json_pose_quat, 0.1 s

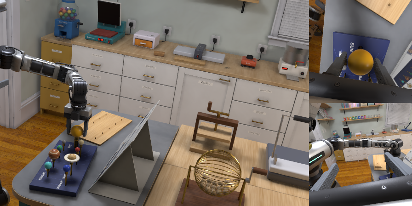R 372 -97 1257, -26 96 -7, 95 27 13, 110. L 513 224 984, 0 0 -100, 92 38 0, 63. Camera 1536 -968 1826, -45 81 -39, 84 53 13
{"right": {"position": [0.372, -0.097, 1.257], "rotation": [0.513, -0.406, -0.608, -0.449], "gripper": 0.110}, "left": {"position": [0.513, 0.224, 0.984], "rotation": [0.001, 0.556, 0.831, 0.001], "gripper": 0.063}}

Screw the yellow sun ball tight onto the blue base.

{"left": {"gripper": 0.043}}
